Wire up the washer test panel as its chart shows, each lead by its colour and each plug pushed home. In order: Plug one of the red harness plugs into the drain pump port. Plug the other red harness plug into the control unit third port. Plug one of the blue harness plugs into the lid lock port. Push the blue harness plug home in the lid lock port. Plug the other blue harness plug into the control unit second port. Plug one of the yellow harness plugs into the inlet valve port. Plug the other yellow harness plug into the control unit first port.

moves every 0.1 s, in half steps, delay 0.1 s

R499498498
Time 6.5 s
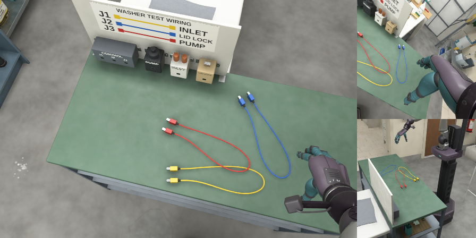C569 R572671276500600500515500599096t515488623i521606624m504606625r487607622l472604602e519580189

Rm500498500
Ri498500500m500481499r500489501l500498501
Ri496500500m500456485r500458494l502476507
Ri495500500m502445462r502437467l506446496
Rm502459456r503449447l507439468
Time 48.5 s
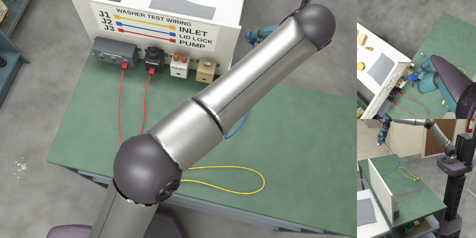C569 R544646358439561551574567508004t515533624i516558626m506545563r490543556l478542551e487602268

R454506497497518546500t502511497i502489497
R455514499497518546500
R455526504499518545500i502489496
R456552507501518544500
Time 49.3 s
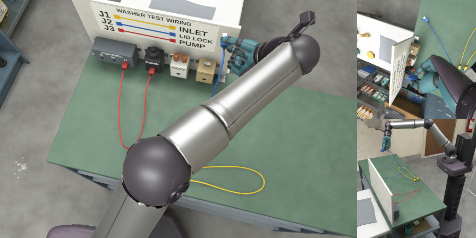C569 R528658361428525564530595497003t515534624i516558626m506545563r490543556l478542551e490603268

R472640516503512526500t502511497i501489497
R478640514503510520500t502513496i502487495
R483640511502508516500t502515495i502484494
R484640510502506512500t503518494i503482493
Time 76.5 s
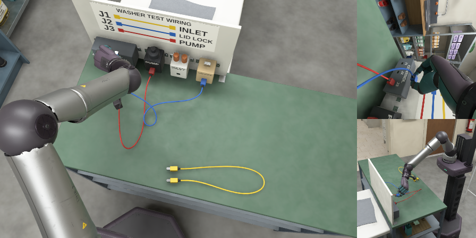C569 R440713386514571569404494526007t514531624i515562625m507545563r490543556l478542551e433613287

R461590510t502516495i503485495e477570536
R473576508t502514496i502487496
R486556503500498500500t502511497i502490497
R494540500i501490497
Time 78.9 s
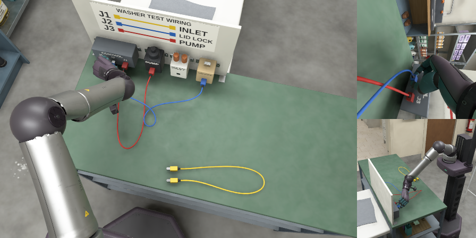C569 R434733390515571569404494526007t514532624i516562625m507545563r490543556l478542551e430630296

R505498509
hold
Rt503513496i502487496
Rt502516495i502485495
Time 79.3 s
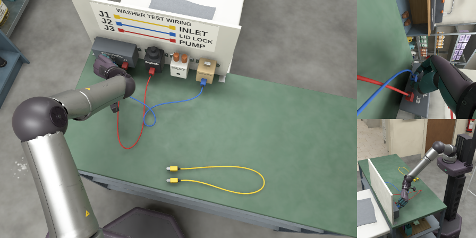C569 R434733391514571569404494526007t515532624i516562625m507545563r490543556l478542551e430631297

Rt503518494i503483494
Rt502520493i503480493
R505498502t504531487i505470486l500500501
R507498508t505537481i507464480
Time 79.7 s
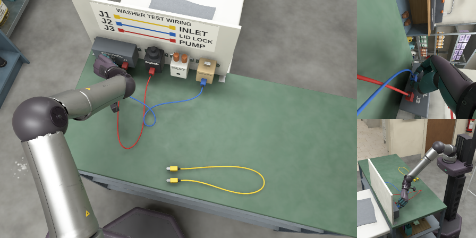C569 R434733391514571569404494526006t515532624i516561625m507545563r490543556l478542551e430631297

R511498513t505538481i507464480
R512498517
R514500516l500500499
R515498518
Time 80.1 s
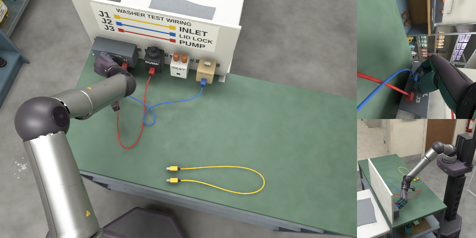C569 R434733393514571569404494526005t515533624i516561625m507545563r490543556l478542551e431631297

R516498520
R516498522
R515500518
hold
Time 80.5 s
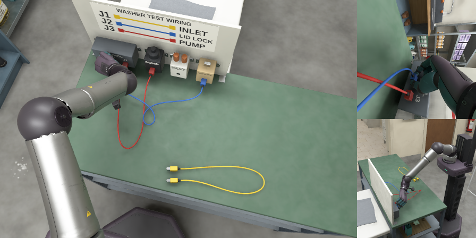C569 R435733394514571569404494525005t516534624i516561625m507545563r490543556l478542551e432633298

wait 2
R505498509t501520493i503480492
R497496503t500499500i500499500
R496496501t500498500i500502500
R498496501i500501500
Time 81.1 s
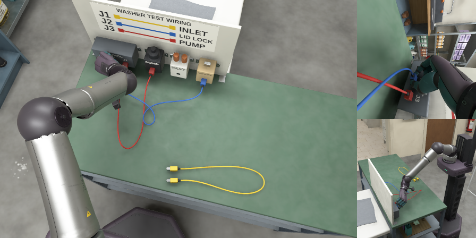C569 R435733394514571569404494526006t517533624i516562625m507545563r490543556l478542551e432632298

R497490492t500499500i500502500
R496480482
R493464469
R493450458t500501499i500499500
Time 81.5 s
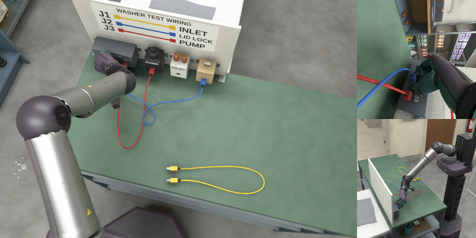C569 R434732394515571569404494527011t517529624i516565625m507545563r490543556l478542551e431631297

R491428446
R490410436t499499500i499500500m500499504r500498504l500499501
R496396429499504498500m500498507r500499504l501498505e488404426
R510392428499508498500m499499507r500497505l501498504e492404418
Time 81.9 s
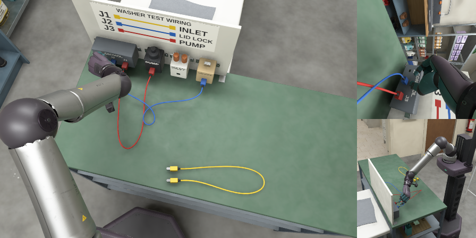C569 R432721386515570570404494526009t517530623i516564626m507545564r490542557l478542551e429620290

R545408441499518496500t499499501r500499506l501499506
R582428456500528494500m499501503
R613462477500536489500t499500500m500500502l500499504
R628486490500540487500m500500502r500500502l500500502
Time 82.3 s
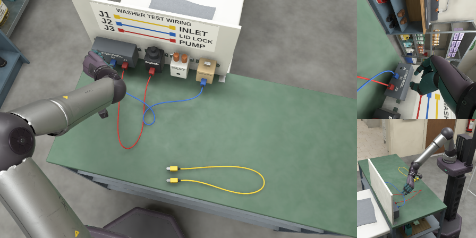C569 R438706376522570568406496534011t515528625i515565626m506544571r490540564l479540557e429605278

R634502494498540488500m500500502
R633508493498540488500m500500502e505510513
R634510484496542489500e504512516
R632514476494542489500e504512516
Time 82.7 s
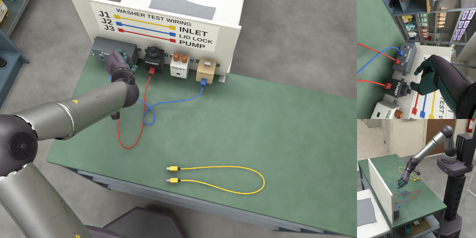C569 R460704374541568560416502555011t515529624i515565626m506543573r490540566l478539559e431604277

R630516466490542491500e510510516
R627518459488540491500
R624520449485540493500
R621522442483540493500
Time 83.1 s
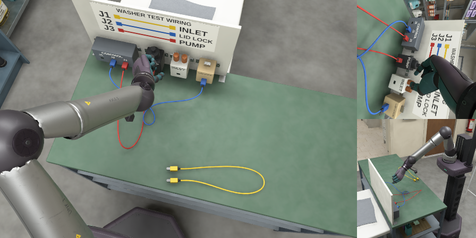C569 R482707369558568545432509573011t515529624i515565626m506543574r490540566l478539559e433605279

R615524431481540494500
R611526424480538497500
R601526415477538500500
R594528411475536502500
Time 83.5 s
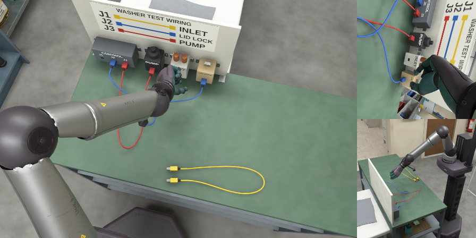C569 R502712357568570523451520585011t515529624i515565626m506543574r490540566l478539559e439605281

R575524418478532504500e585474482
R556520431482524504500e589476476
R539516443485520505500e614472461
R535514449487518505500e639472448
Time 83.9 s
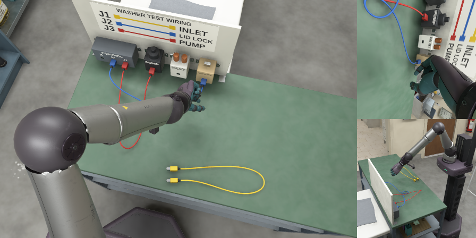C569 R516716343569573501467531589011t515529624i515565626m506543574r490540566l478539559e452601278

R538514440486520507500
R543518419481526513500
R539524397475530520500
R532528389473530525500
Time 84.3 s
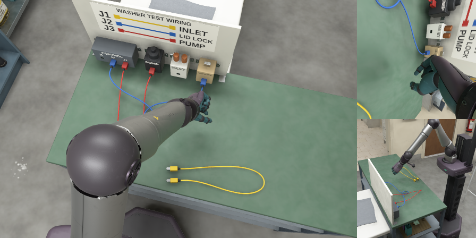C569 R522719333565575486476537590011t515529624i515565626m506543574r490540566l478539559e475597269

R520528389474530528500
R510526392475528530500
R500520398478528533500
R489516404481526536500
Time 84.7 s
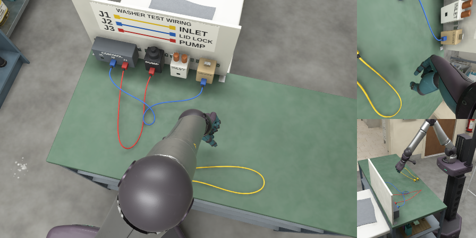C569 R526724313549580464486548587011t515529624i515565626m506543574r490540566l478539559e491598258

R480514414486526539500
R474510420490524542500
R467506431495522544500
R464502441497520546500
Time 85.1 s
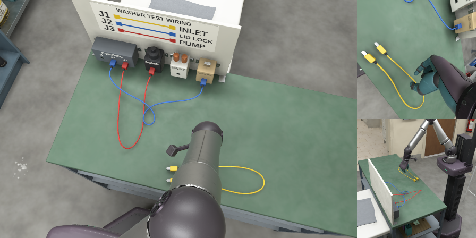C569 R522727298525584451487553584011t515529624i515565626m506543574r490540566l478539559e502599248

R460502453504520545500
R459502462507520544500
R460502472511520543500
R463502479515518541500
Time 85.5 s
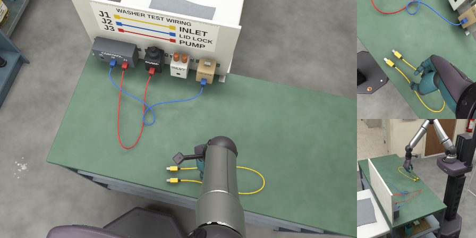C569 R515727289497587451484548586011t515529624i515565626m506543574r490540566l478539559e511603235

R467502491520518539500
R472504499526518537500
R479504506529518534500
R484506510531518533500
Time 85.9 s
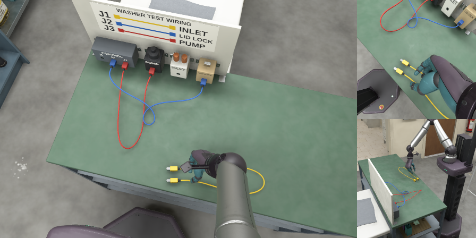C569 R508728288472588462483535592011t515529624i515565626m506543574r490540566l478539559e519609223

R488508513534520530500
R491508516535520528500
R493508517534520524500
R495506517531516521500
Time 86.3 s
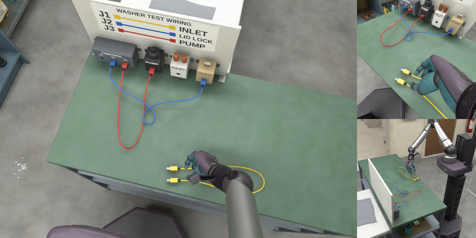C569 R505729291453587483490514599011t515529624i515565626m506543574r490540566l478539559e528622208

R498506513525512517500
R499506509519510510500
R498504507511506507500
hold
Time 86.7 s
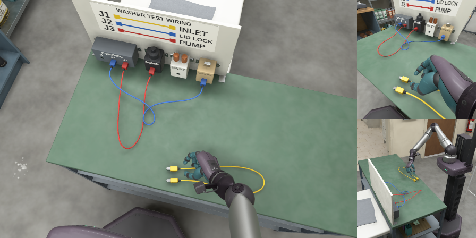C569 R505730294444583501497497600011t515529624i515565626m506543574r490540566l478539559e532636197

R498500501503502501500
hold
hold
hold
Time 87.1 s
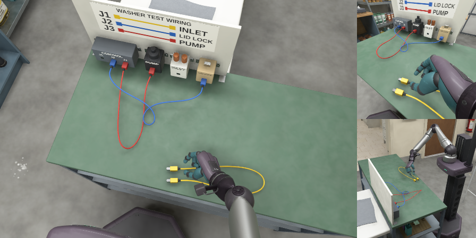C569 R505731295442582504499495600011t515529624i515565626m506543574r490540566l478539559e532638196

hold
hold
R496500499
R494502500
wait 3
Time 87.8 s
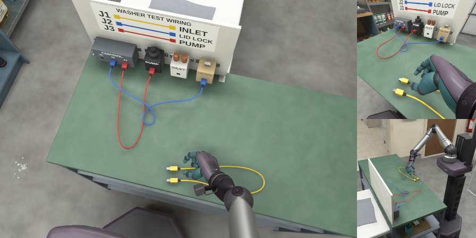C569 R504731295442582504499495600011t515529624i515565626m506543574r490540566l478539559e532638196

R489510500
R481524500
R468540501
R463550503
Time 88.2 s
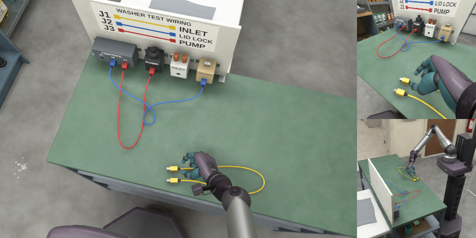C569 R502733295442582504499495600011t515529624i515565626m506543574r490540566l478539559e533639196

R465548502
R468542501
R477530500
R483520500
